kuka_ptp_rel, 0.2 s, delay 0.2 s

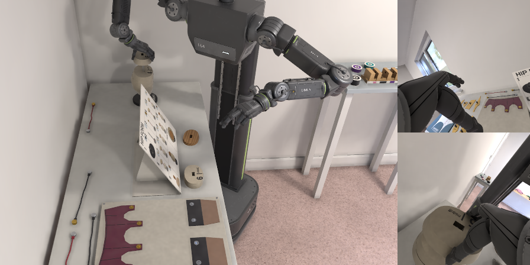R joints 16 123 -74 133 114 -62 -131, 76 -422 258, -18 -16 -97, -67 74 0, 81, tips 12 -7 104, 18 91 104, 3 88 105, -10 85 103, -23 83 88. L joints -20 66 11 133 39 -28 41, 471 260 362, 50 -35 -79, -81 14 -57, 81, tips 13 10 103, 20 -89 104, 5 -89 105, -8 -33 56, -18 -33 50. Torso joints 821. Base. Camera 1437 686 1124, -69 -39 -60, -52 86 4

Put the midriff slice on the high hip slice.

R: PTP_REL {A1 -0.15, A2 -0.55, A3 -0.04, A4 -0.41, A5 -0.23, A6 0.13, A7 0.12}
R: GRIP(68.2)
